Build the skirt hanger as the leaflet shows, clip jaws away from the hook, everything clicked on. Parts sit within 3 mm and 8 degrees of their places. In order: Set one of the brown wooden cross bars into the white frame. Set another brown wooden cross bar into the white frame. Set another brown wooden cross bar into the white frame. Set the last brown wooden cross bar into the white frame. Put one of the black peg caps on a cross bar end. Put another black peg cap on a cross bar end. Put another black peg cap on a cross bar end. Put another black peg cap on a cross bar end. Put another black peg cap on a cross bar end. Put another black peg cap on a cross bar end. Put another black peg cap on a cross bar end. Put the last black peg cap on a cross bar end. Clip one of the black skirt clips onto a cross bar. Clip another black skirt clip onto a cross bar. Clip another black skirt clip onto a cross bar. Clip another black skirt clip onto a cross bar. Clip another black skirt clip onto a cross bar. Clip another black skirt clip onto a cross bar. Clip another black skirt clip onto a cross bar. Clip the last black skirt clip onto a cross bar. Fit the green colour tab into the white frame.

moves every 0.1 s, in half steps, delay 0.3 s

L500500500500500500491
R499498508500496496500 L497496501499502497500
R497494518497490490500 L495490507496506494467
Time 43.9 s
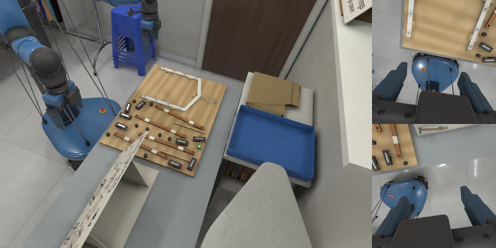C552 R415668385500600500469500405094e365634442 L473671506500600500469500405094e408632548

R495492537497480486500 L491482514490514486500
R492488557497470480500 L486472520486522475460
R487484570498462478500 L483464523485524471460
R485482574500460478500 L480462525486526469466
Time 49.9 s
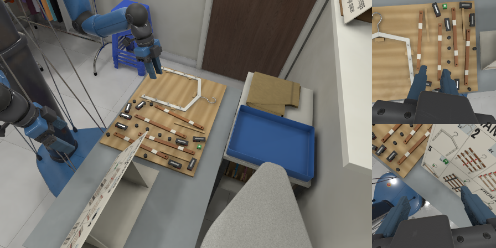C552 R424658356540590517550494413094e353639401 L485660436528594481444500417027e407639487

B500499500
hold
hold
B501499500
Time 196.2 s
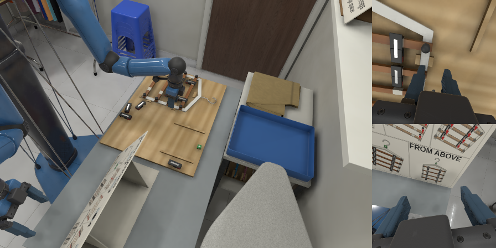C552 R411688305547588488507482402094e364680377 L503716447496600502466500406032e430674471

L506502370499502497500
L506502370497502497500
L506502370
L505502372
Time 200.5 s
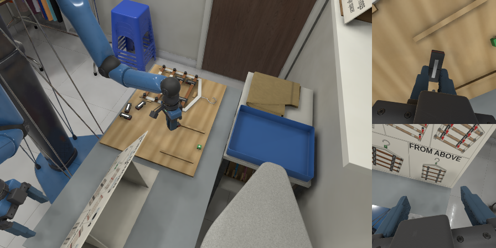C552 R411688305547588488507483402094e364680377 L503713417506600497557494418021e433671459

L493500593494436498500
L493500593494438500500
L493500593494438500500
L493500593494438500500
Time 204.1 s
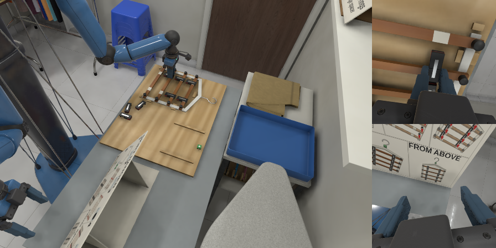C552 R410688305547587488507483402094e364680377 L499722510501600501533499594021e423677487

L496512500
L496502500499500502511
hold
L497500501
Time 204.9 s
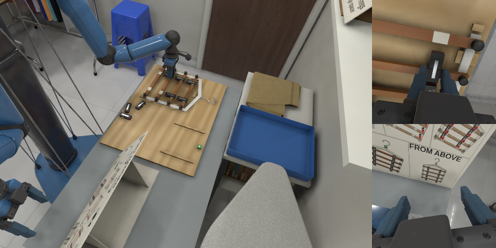C552 R411688305547588488507483402094e364680377 L498722510500600500533500594032e423677487

hold
L499484497
L496470494500504500500
L484468481500514500500
L467474462500526500500
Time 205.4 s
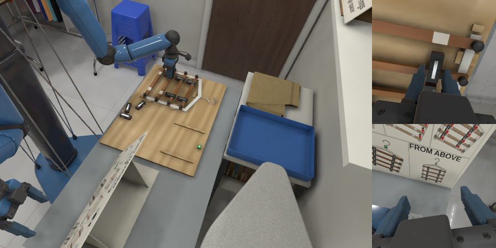C552 R411688305547588488507482402094e364680377 L498722510500600500533500594032e423677487

L451486443499538502500
L439498428499546502500
L433502422500550500500
L433504422500552500500
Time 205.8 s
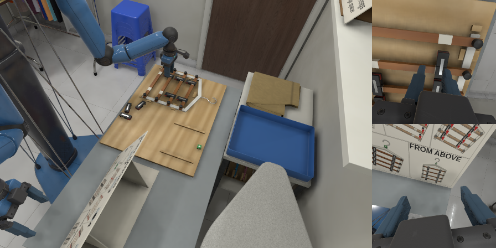C552 R411688305547588488507482402094e364680377 L493716504500600500547500588032e417678484

L433504422497552501500
L433504422497552501500
L433504422499552502500
L434504420499552502500
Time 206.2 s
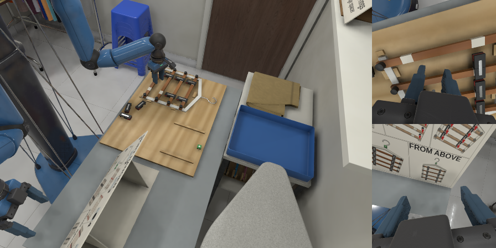C552 R411688305547588488507482402094e364680377 L481716489500600501573499568032e404680480

L434502420497552501500
L433502422497552501500
L437504427498548499500
L445504435498542499500
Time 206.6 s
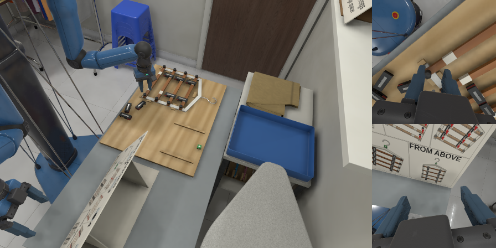C552 R411688305547588488507482402094e364680377 L464717469500600501596500530032e387679482

L461502451497532501500
L475502469499520502500
L489502485
hold
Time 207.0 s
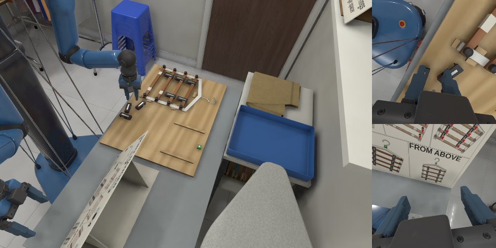C552 R411688305547588488507482402094e364680377 L452717456501600500600499498032e381678487

L501500498497500501500
hold
L500500500500500500500
hold
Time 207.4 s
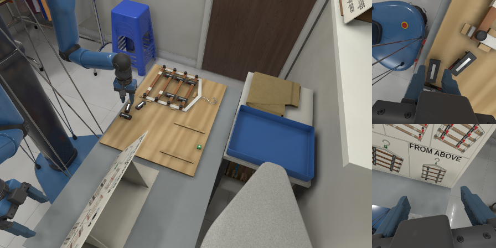C552 R411688305547588488507483402094e364680377 L449717452500600500599500489032e381678489

L500502500
L500512500
L499524502
L499530502
L500528500
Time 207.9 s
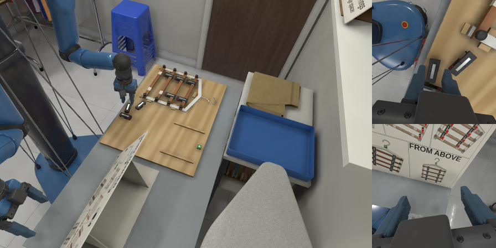C552 R411688305547588488507482402094e364680377 L449717452500600500599500489032e381678489

L500516500
hold
hold
L500500500501500498468
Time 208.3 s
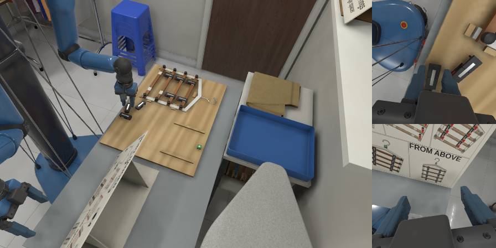C552 R411688305547588488507482402094e364680377 L449724452500600500599500489032e380678489

hold
hold
hold
hold
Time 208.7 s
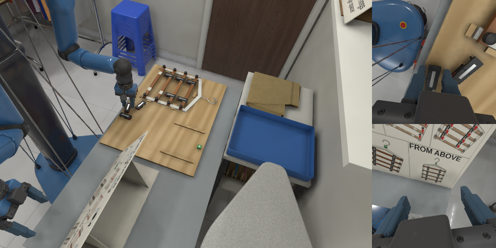C552 R411688305547588488507483402094e364680377 L449724452500600500599500489032e380677490

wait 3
L500484500
L501468503500502500500
L507458505500510500500
L515454510500522500500
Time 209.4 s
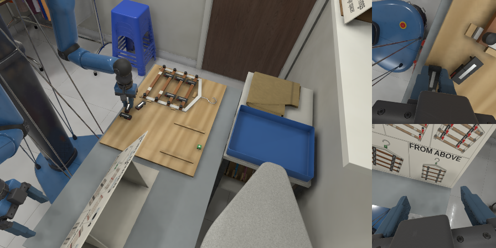C552 R411688305547588488507482402094e364680377 L449724452500600500599500489021e380677490

L528466521500542496500
L542484531500560494500
L549496535501570492500
L554500539501576492500
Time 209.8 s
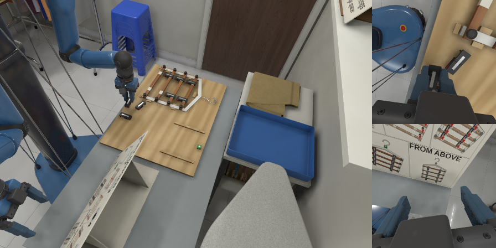C552 R411688305547587488507482402094e364680377 L452714454501600499597499477021e382678488

L554500539504580491500
L554500539506580489500
L554500539506580489500
L554498539506578489500
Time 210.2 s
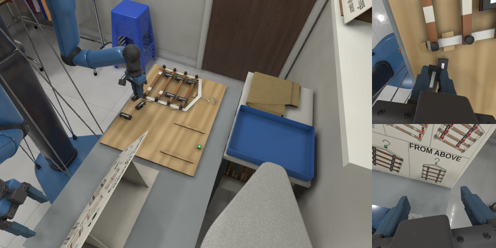C552 R411688305547587488507483402094e364680377 L463714462506600497571494430021e384679483

L554498539507578488500
L554500539509578488500
L547504535509570488500
L539510527508556490500
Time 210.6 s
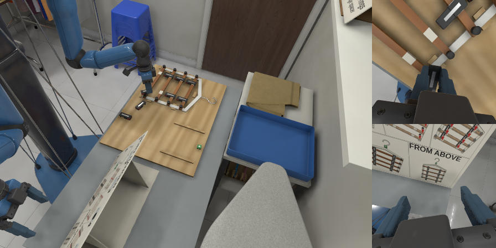C552 R411688305547588488507483402094e364680377 L476713471513599495510494401021e392680480

L523518517507534494500
L508522507503516497500
L499514502
hold
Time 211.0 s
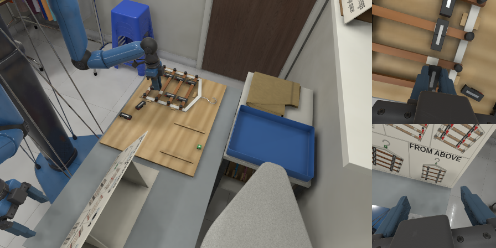C552 R411688305547588488507482402094e364680377 L484716478517598494469500405021e397680479

L500500500
hold
hold
L503504497
L506508496
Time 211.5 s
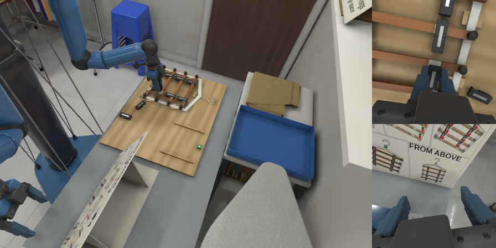C552 R411688305547588488507482402094e364680377 L484718478518598494467500406021e397680479

L508508496
L510506497
L510506497
L508508496
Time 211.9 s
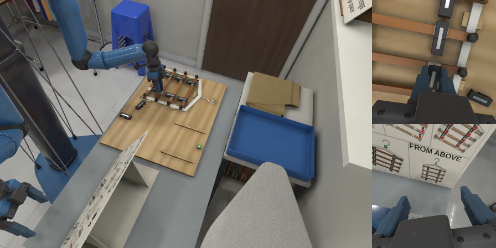C552 R411688305547588488507482402094e364680377 L485719477517598494467500406021e397680479

L505506498503500510500
L503506499507500522500
L499508502508500524500
L497512503507500520500
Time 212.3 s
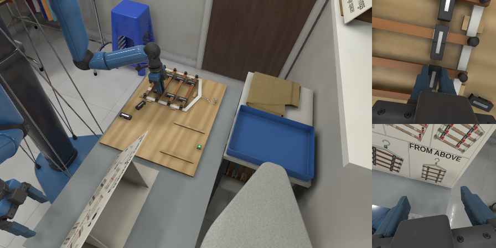C552 R411688305547587488507482402094e364680377 L487721477516598494467500406021e399680479

L496516500504500512500
L496522500
L497524501
hold
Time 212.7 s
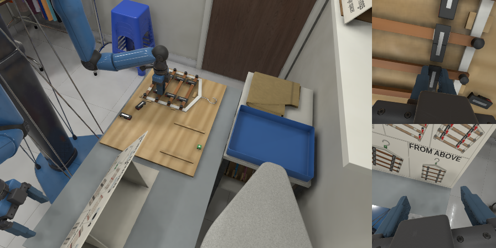C552 R411688305547588488507483402094e364680377 L487722477501600500467500406021e408680479

L497522503501500503500
hold
hold
L495512502
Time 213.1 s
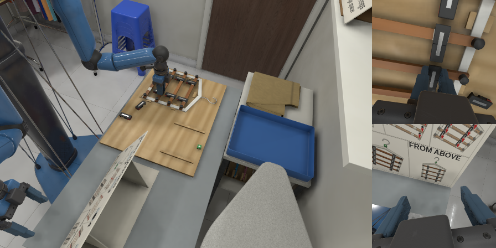C552 R410688305547587488507483402094e364680377 L487722477501600500467500406021e409679479

L495502502499500502511
L497500501
hold
hold
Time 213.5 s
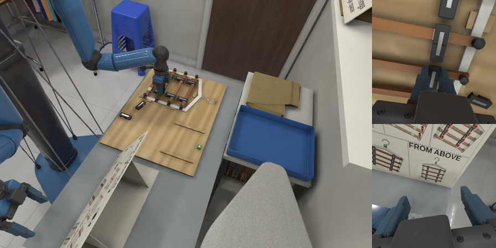C552 R410688305547587488507483402094e364680377 L487722477501600500467500406021e409680479

hold
hold
hold
hold
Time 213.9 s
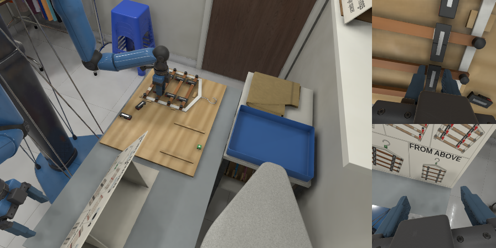C552 R411688305547587488507482402094e364680377 L487722477500600500467500406032e409680479

L498484499500498500500
L495468496500492500500
L486468486500474500500
L473476475500454500500
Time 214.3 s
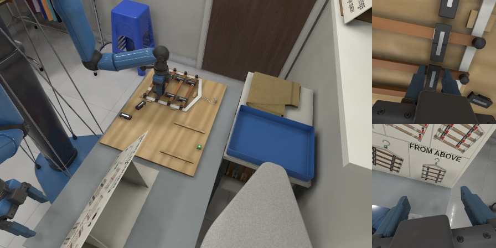C552 R411688305547588488507482402094e364680377 L487722477500600500467500406032e409680479

L460490464500434500500
L452500456500418500500
L451504454500412500500
L452504452500412500500
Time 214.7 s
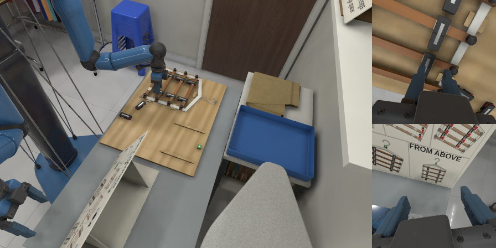C552 R411688305547588488507482402094e364680377 L483716473500600500492500400032e407680479

L453506455500416500500
L457504460498424499500
L468504471497442501500
L481502482497464501500
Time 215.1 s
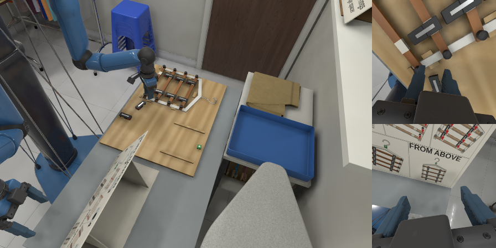C552 R411688305547588488507482402094e364680377 L472716462500600501555500416032e398680479

L491500490500484500500
L497500497500494500500
hold
hold
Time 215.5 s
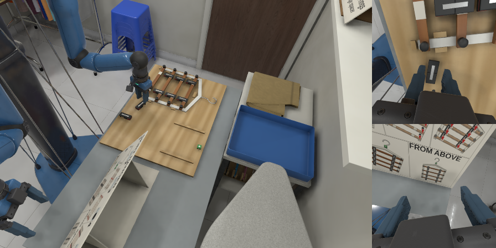C552 R411688305547588488507482402094e364680377 L466717457500600500582500442032e393680481

L500512500500502500500
L499526502
L497532501
L498528499
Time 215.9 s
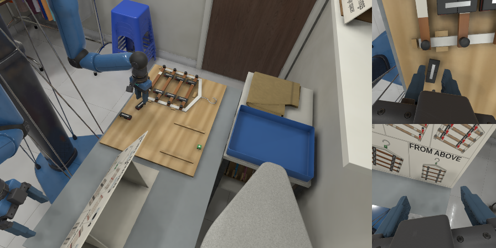C552 R411688305547588488507482402094e364680377 L466717457500600500582500443032e392680481

L500516500
hold
hold
L500500500500500500468
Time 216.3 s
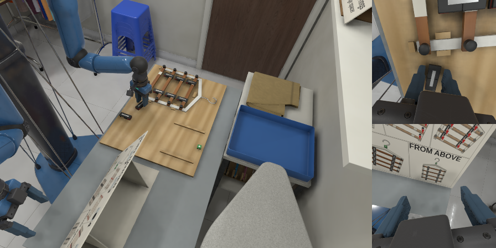C552 R411688305547588488507482402094e364680377 L465724457500600500582500443032e391680482

hold
hold
hold
hold
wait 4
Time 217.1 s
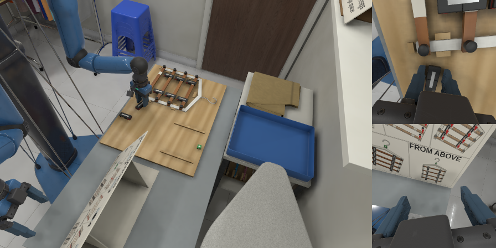C552 R411688305547588488507483402094e364680377 L465724457500600500582500443025e391680482

hold
L500484500
L499468502500502500500
L502456511498508499500
L506454524498514499500
L512466547499528497500
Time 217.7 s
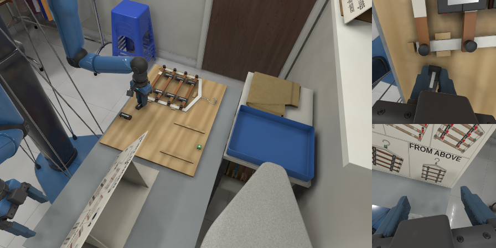C552 R411688305547588488507482402094e364680377 L465723457500600500582500443021e391680482

L517486568500544494500
L522496583501552492500
L524500590502556490500
L523500592502558490500
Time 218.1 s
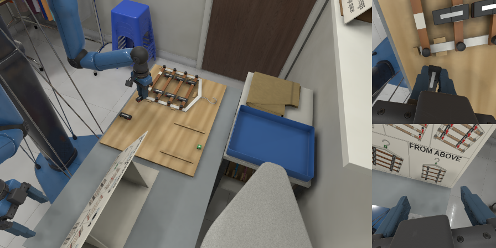C552 R411688305547588488507483402094e364680377 L467714462501600499574498433021e392680481

L523500592504558491500
L523500592506556489500
L523500592506556489500
L525500593506558489500
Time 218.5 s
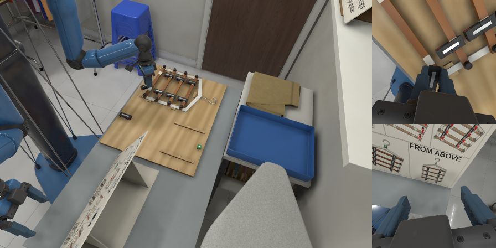C552 R411688305547587488507483402094e364680377 L472713481507600496540493409021e392680479

L524502590506556489500
L521506581506550489500
L518510566505540491500
L511518540504524495500
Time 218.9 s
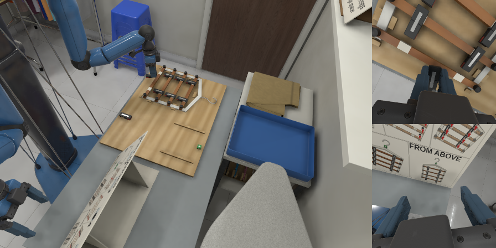C552 R411688305547587488507483402094e364680377 L477713502513599494497495400021e398680479

L504522517503510497500
L500514504503504499500
hold
L500500500
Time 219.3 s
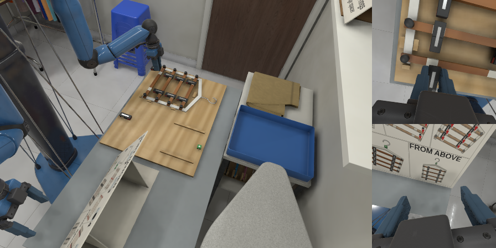C552 R411688305547588488507482402094e364680377 L480716516517598492468498405021e403680482

hold
L502500501
L505504498
L508508496501498498500
L510508497
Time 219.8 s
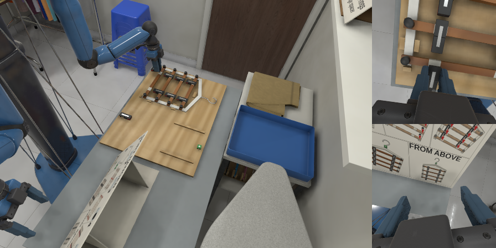C552 R411688305547588488507482402094e364680377 L481718516518598493466500406021e403680482

L510508497
L510506497
L507506498501500503500
L504506500504500512500
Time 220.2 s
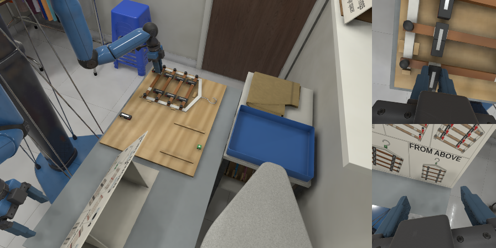C552 R411688305547588488507483402094e364680377 L482719516518598494467500406021e403680482

L503508499507500522500
L498508499509500522500
L496510500507500520500
L497516501
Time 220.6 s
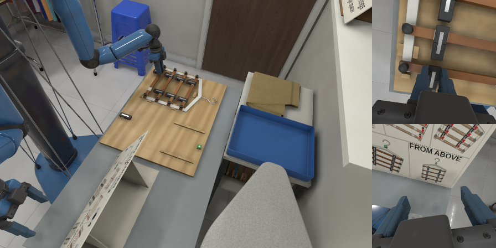C552 R410688305547587488507482402094e364680377 L484721515514599495467500406021e406680483

L497522501500500504500
L497522501
hold
hold
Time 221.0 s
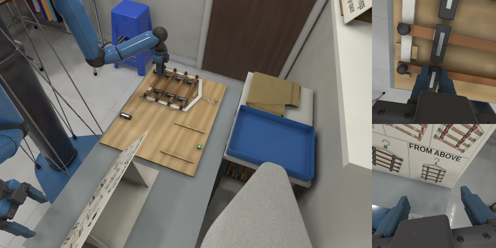C552 R411688305547587488507483402094e364680377 L484722515501600500467501406021e411679484

L497512501
L497502501499500502511
hold
L497500501
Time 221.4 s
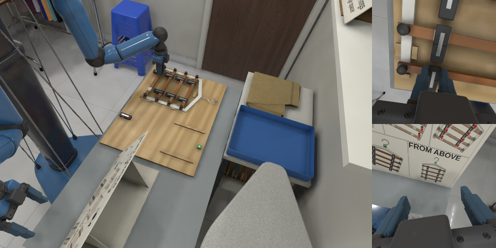C552 R410688305547587488507483402094e364680377 L484722515501600501467501406021e411679484

hold
hold
hold
hold
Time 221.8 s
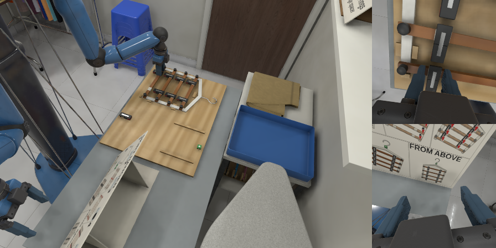C552 R411688305547588488507482402094e364680377 L483722515500600500467500406032e411679484

hold
L499486497
L496472492
L488468474
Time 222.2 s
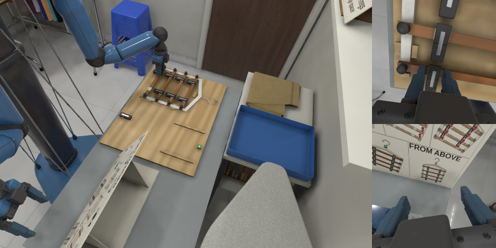C552 R411688305547588488507482402094e364680377 L483722515500600500467500406032e411679484

L475472452
L462486424
L453498403
L448502395
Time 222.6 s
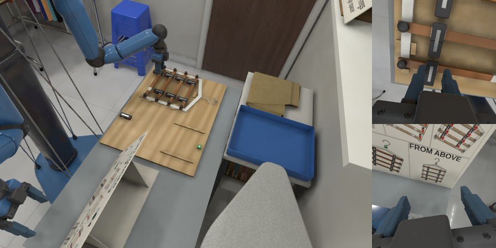C552 R411688305547588488507482402094e364680377 L482717513500600500467500406032e410679484

L448502393
L449504391498500499500
L447504390
L446504392
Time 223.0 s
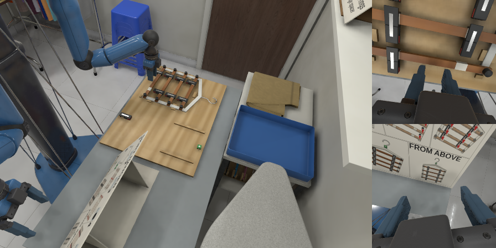C552 R411688305547588488507482402094e364680377 L473716493500600501467501406032e397680479

L446504392
L449504391
L451504392
L452502399
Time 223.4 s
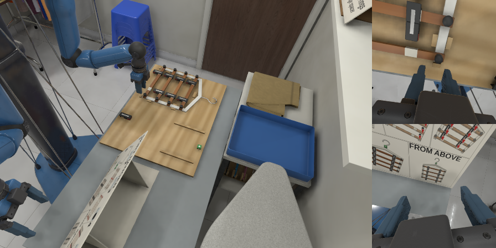C552 R411688305547588488507482402094e364680377 L460716466501600501467501406032e383679484

L456502411
L470502433
L481502459
L493500480
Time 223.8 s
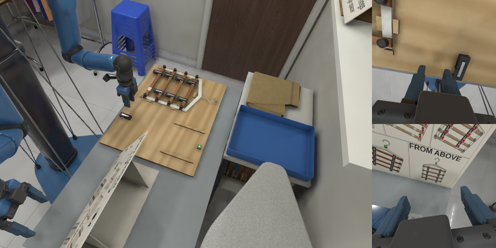C552 R411688305547588488507482402094e364680377 L450717446501600501467501406032e385679488

L498500493
hold
hold
L500512500500502500500
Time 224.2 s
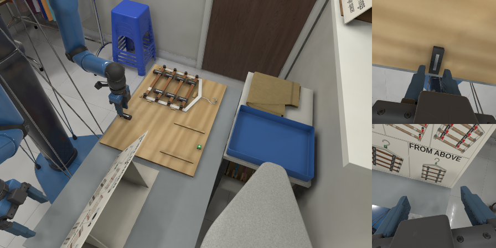C552 R411688305547588488507483402094e364680377 L445717436501600501467501406032e388679489

L498526499499502502500
L497532501
L500528500
L500516500
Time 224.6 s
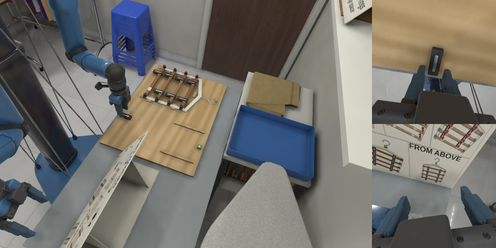C552 R411688305547588488507483402094e364680377 L445719436500600500466500406032e388679489

hold
hold
L500500500500500500468
hold
